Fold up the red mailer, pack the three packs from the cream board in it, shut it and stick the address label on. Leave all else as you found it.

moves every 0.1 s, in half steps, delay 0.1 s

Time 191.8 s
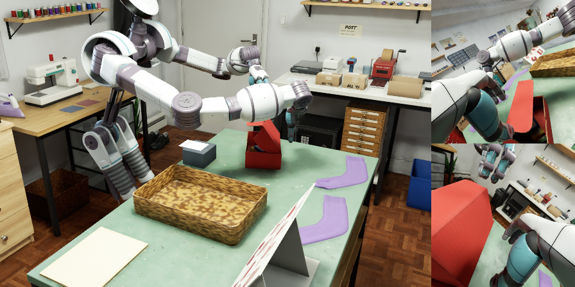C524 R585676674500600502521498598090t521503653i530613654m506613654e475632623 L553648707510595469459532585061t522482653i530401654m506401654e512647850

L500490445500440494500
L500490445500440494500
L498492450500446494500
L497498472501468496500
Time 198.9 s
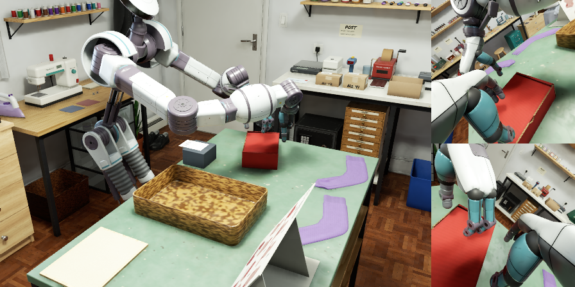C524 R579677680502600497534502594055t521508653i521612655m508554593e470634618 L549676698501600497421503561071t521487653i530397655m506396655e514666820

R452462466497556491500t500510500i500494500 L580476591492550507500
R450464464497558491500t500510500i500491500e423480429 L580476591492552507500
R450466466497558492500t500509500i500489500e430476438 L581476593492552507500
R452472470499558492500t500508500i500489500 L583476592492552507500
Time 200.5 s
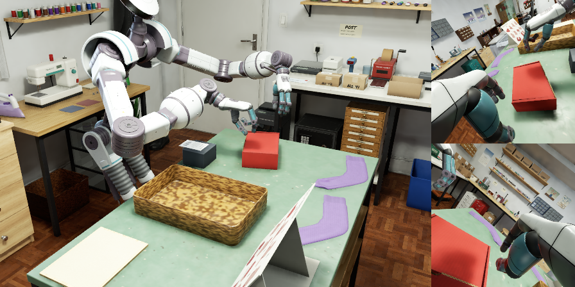C524 R535667663539590478586456473002t522542652i524573653m508555591e423643589 L579667733488599491476506597070t521487653i530397655m506396655e513649846

R441544518488518447500t499493502e449580524
R457534515490514459500e464562523
R477522508495508479500
R496510501i500501500
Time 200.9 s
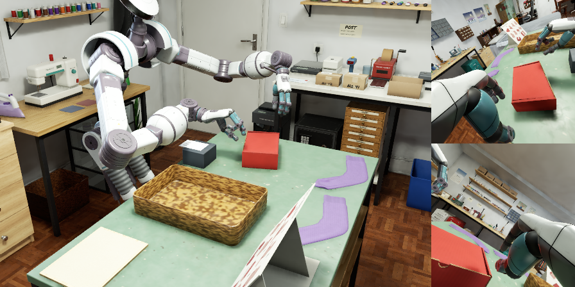C524 R525673665563571468563429468011t521536654i523580655m508555593e412657592 L578667733488599491476505597070t521487653i530397655m506396655e513649846

hold
hold
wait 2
R498502501 L501500502
hold
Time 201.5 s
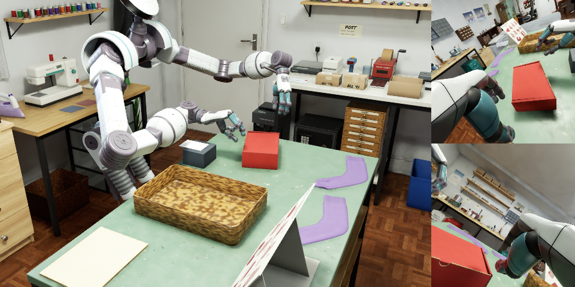C524 R525674665563570467562429468012t521535654i523580655m508555593e412659593 L579667733488599492476505597070t521487653i530397655m506396655e513649846

R498502501
hold
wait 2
B494500500
B484500500
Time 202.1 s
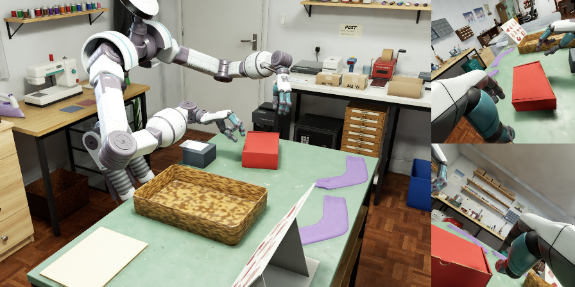C524 R525674665563570467562429468012t521535654i523580655m508555593e412659593 L579667733488599492476505597070t521487653i530397655m506396655e513649846

B471500500
B460500500
B450500500
B442500499
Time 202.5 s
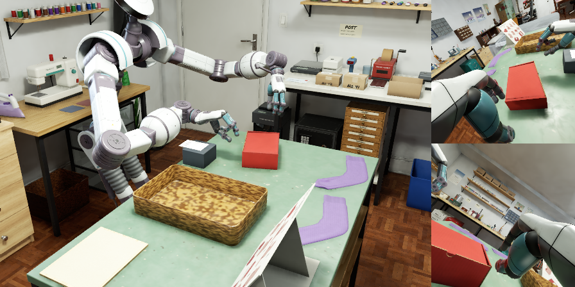C524 R516674668563571467563429468012t521535654i523580655m508555593e402659597 L570668736487599492476505597070t521487653i530397655m506396655e504649849

B436500499
B433500499
B432500500
B433500500
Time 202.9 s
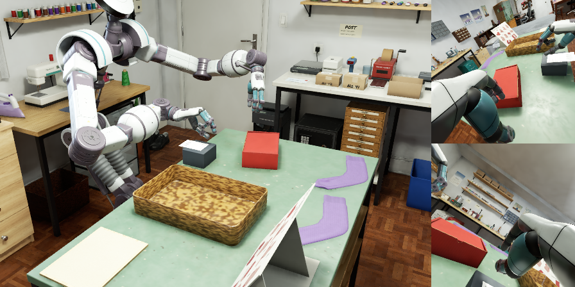C524 R491674676563570467563429468012t521535654i523580655m508555593e377659605 L545667744488599492476505597070t521487653i530397655m506396655e479649857

B436500500
B442500500
B449500499
B458500499
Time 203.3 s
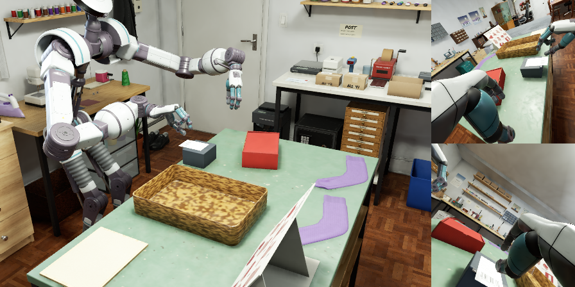C524 R464673685563570467562429468012t521535654i523580655m508555593e352659613 L518667753488599491476506597070t521487653i530397655m506396655e454649866

B468500500
B480500500
B491500500
hold
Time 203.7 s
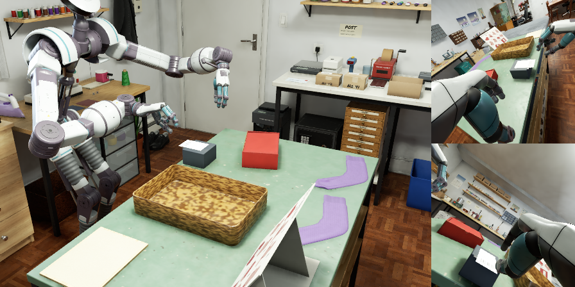C524 R450673690563570467562429468012t521535654i523580655m508555593e338659618 L504666757488599491477506597070t521487653i530397655m506396655e440649870

hold
hold
hold
hold
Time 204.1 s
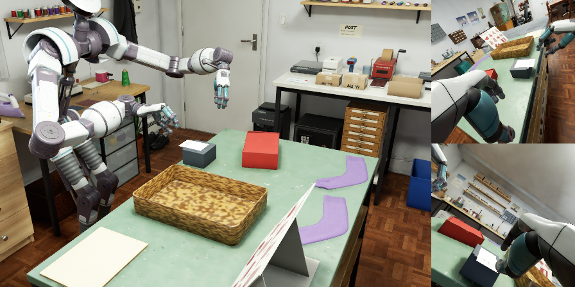C524 R452674689563570467563429467012t521535654i523580655m508555593e338659618 L506668757488599492477505597070t521487653i530397655m506396655e440649870

hold
hold
hold
R510530499
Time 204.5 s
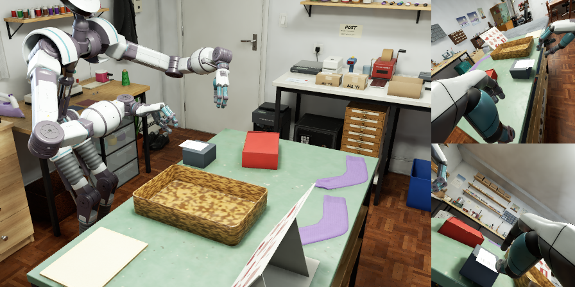C524 R451674690563570467562429468012t521535654i523580655m508555593e337659618 L505667757488599492477505597070t521487653i530397655m506396655e440649870

R520556495500498500500
R527564493e498514507
R530550488e504506505
R531534485
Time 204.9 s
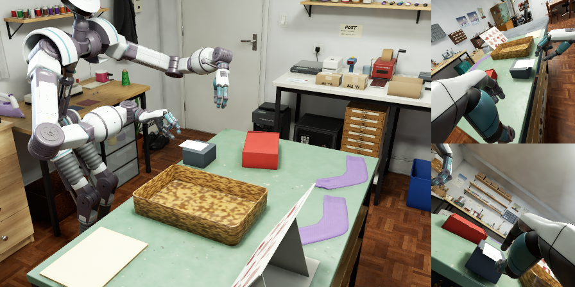C524 R454683689563570467563429468012t521535654i523580655m508555593e337662619 L505667757488599492477505597070t521487653i530397655m506396655e440649870

R531522485
R529510486
R525504487503500501500
R525502487
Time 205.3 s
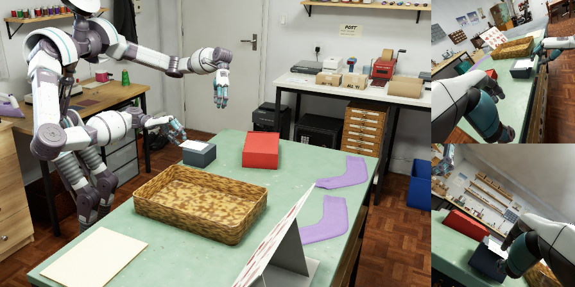C524 R461688686563570467563429468012t521535654i523580655m508555593e338662620 L505667757488599492477505597070t521487653i530397655m506396655e440649870

R523500488e510492499
R514502491
R505500496
hold
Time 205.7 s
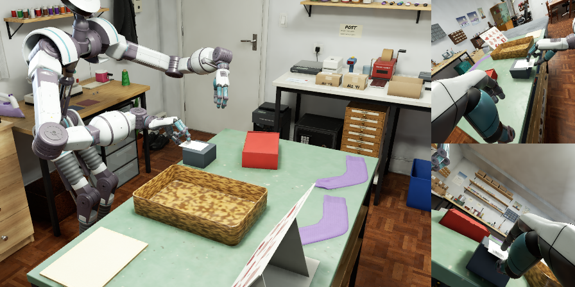C524 R466688683563571468563430467012t521535654i523580655m508555593e340661620 L505667757488599492477505597070t521487653i530397655m506396655e440649870

hold
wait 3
R501498502
hold
hold
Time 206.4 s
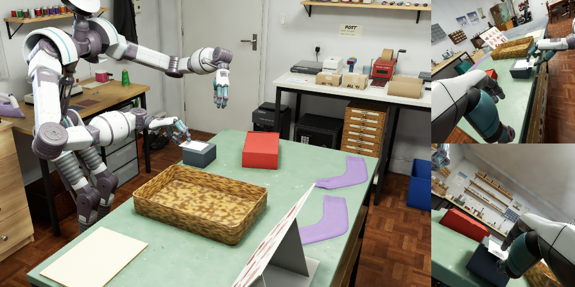C524 R465688683563571468563430467012t521535654i523580655m508555593e340661620 L505667757488599492477505597070t521487653i530397655m506396655e440649870

hold
Rt500505500i500496500
Rt500507500i500495500
Ri500495500
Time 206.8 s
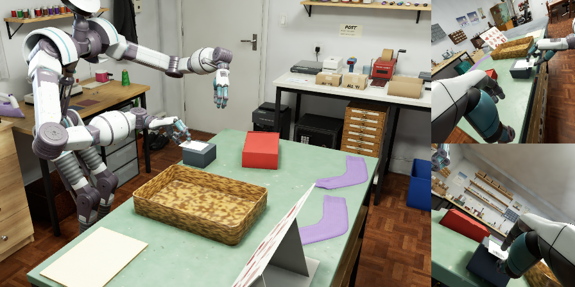C524 R465688684563571468563430467010t521536654i523579655m508555593e340661620 L505667757488599492477505597070t521487653i530397655m506396655e440649870

Rt500506500i501494500
Rt500505500i501494500
Rt500506500i501494500
Rt500506500i500494500
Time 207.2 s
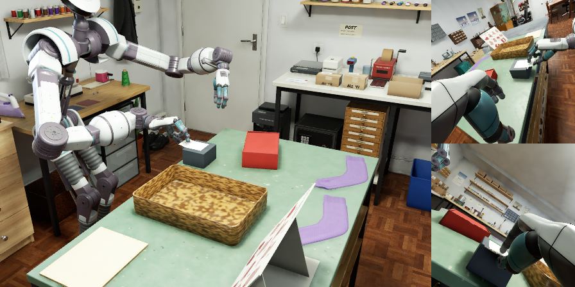C524 R465688684563571468563430467000t521544654i524572655m508555593e340661620 L505667757488599492477505597070t521487653i530397655m506396655e440649870

Rt500504500i500499500
Rt501504498i501495498m500500499
Rt501506497i502492497m500500496
Rt501508497i502488496
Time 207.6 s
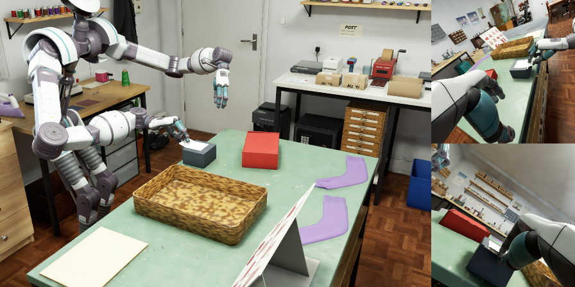C524 R465688684563571468563430467000t521548654i524570656m508555593e340661620 L505667757488599492477505597070t521487653i530397655m506396655e440649870

Rm500500496
R500502500m500500496
Ri501490497m500500496
Rm500500496
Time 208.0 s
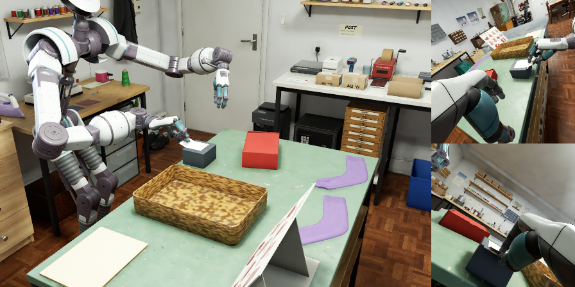C524 R466688683563571468563429467000t522550653i524569655m508555588e340661620 L505667757488599492477505597070t521487653i530397655m506396655e440649870

Rm500500496
Ri502490496m500500496
R500500500
R498492501498500501500m500500497
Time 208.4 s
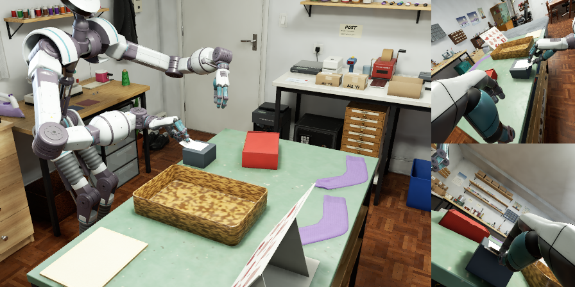C524 R466688683563571468563429467000t522550653i524569655m508555582e340661620 L505667757488599492477505597070t521487653i530397655m506396655e440649870

R498480501
R498470501
R496454501e507480489
R498440501e511474488
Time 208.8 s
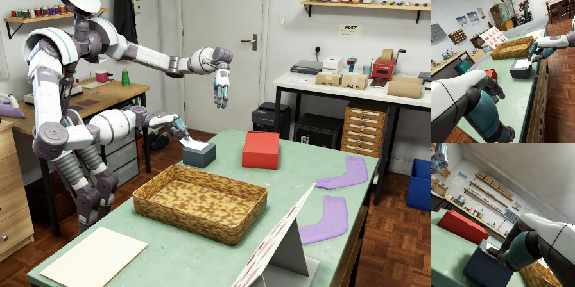C524 R466685683563571467563429468000t522551653i525567654m509555579e340660620 L505667757488599492477505597070t521487653i530397655m506396655e440649870

R502424499e512472487
R502418499e515472488
R501412502e519468487
R501410502e521466488
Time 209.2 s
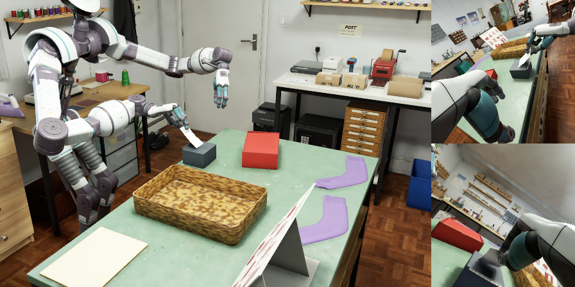C524 R465670683563571468563429468000t522551653i525567654m509555579e343655617 L505667757488599492477505597070t521487653i530397655m506396655e440649870

R500428500
R500464500500500500500
hold
hold
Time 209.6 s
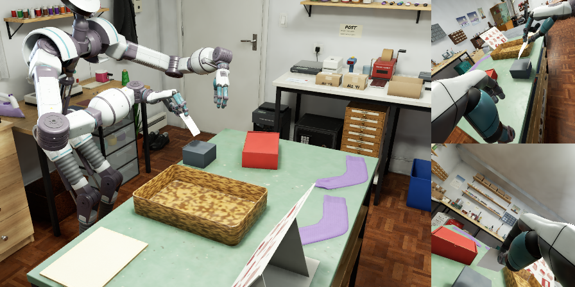C524 R465656684563571468563429468000t522551653i525567654m509555579e346650616 L505667757488599492477505597070t521487653i530397655m506396655e440649870

hold
B503500500
B513500500
B527500500
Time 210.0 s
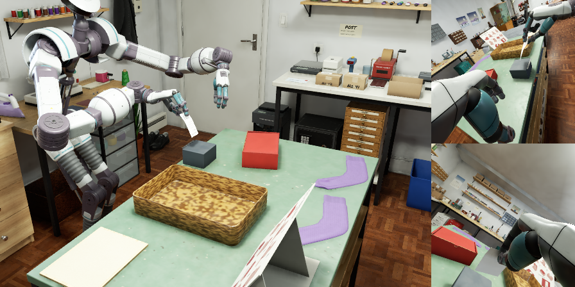C524 R465656684563571468563429468000t522551653i525567654m509555579e347650616 L505667757488599492477505597070t521487653i530397655m506396655e440649870

B541500500
B552500500
B560500500
B563500500
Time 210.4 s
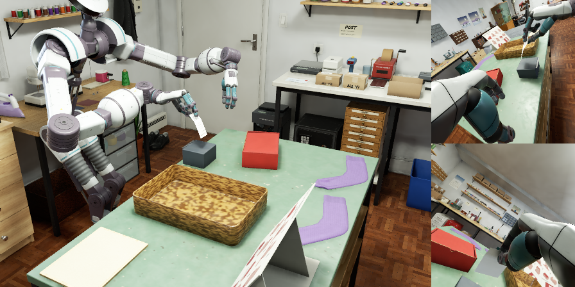C524 R479656679563570468563429468000t522551653i525567654m509555579e361650611 L519667752488599491477506597070t521487653i530397655m506396655e454649865

B563500500
B559500500
B553500500
B543500500
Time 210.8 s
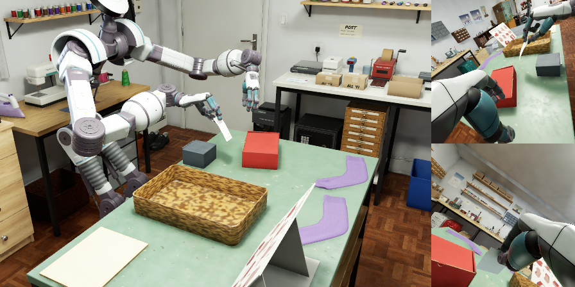C524 R505656670563571468563429468000t522551653i525567654m509555579e386650603 L544667744488599492477505597070t521487653i530397655m506396655e479649857

B530500500
B515500500
hold
hold
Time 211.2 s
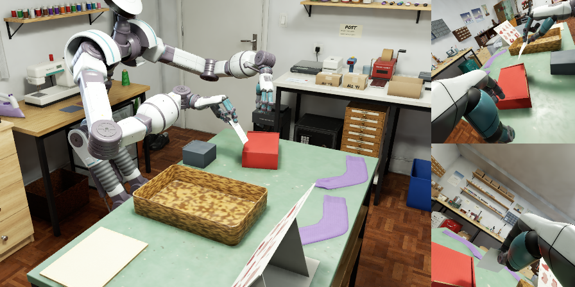C524 R519657665563571468563430468000t522551653i525567654m509555579e399650598 L559668739487599492477505597070t521487653i530397655m506396655e492649852

hold
hold
hold
hold
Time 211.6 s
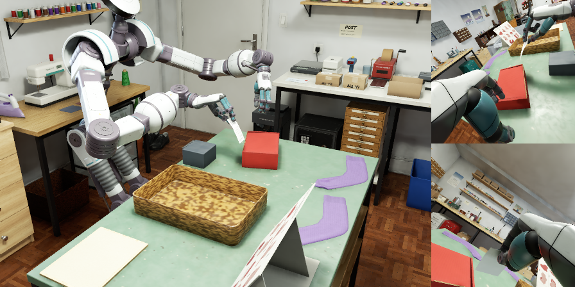C524 R517656666563570468563429468000t522551653i525567654m509555579e398650598 L556667740488599491477505597070t521487653i530397655m506396655e492649853

hold
hold
hold
hold
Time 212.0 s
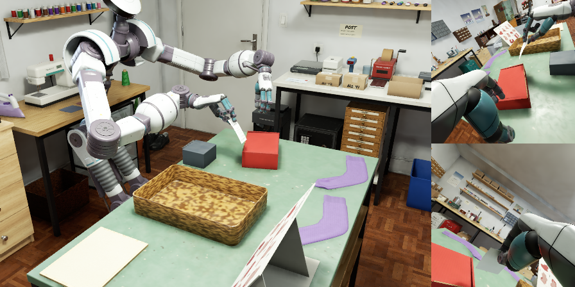C524 R517656666563571468563429468000t522551653i525567654m509555579e398650598 L557667740488599492477505597070t521487653i530397655m506396655e492649852

R548502517506494498500 Lt500498500i500502500m500502500
R595502535513490495500e557514529 Lt500495500i500505500m500506500
R618502546518486496500e573514538 Lt500491500i500509500m500509500
R618504546517486494500e569512540 Lt500490500i500510500m500510500
